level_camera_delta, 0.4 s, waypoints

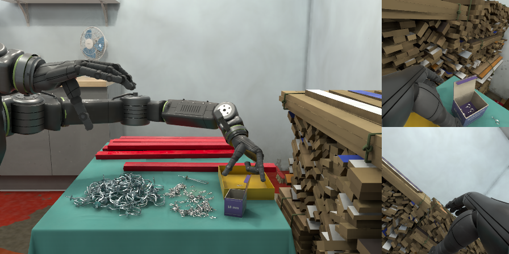R -135 91 606, 68 73 -2, 73 -68 -2, 81, tips 13 -10 103, 18 89 104, 3 90 105, -11 90 102, -24 88 86. L 133 310 879, -31 71 -63, -90 0 44, 59, tips 13 10 104, 13 -88 104, 5 -37 63, -8 -34 57, -18 -33 51. Camera 1103, 0 21 98, 100 0 0

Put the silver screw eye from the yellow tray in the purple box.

R500500500t500500500i500500500m500500500r500500500l500500500 L510496515513467505488t500494502i500508502m500500499r500500499l500500499
